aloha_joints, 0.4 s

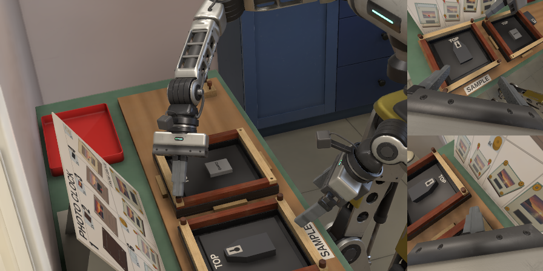R joints 85 23 -108 74 -80 30 -14, 580 -7 82, 34 55 -76, 86 -50 2, 0. L joints 10 73 -19 134 -109 55 2, 385 213 145, 46 -46 -76, -71 -71 0, 110. Torso joints 436. Base. Camera 872 1083 955, -26 -79 -55, -93 36 -8
[0.167, 1.277, -0.325, 2.335, -1.911, 0.966, 0.042, 1.00, 1.480, 0.403, -1.881, 1.296, -1.405, 0.519, -0.251, 0.00, 0.436, 0.000, 0.000, 0.000]

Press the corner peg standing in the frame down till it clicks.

[0.167, 1.283, -0.320, 2.340, -1.905, 0.966, 0.046, 1.00, 1.480, 0.409, -1.876, 1.305, -1.411, 0.517, -0.247, 0.14, 0.435, 0.000, 0.000, 0.000]
